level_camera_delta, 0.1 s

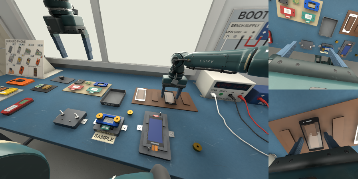R 204 324 403, 1 100 1, -98 0 18, 70. L -228 90 367, 0 100 0, 97 0 -23, 110. Base. Head 13 35. Camera 348, 0 57 82, 100 0 0

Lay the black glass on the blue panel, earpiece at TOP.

R500500500500500500484
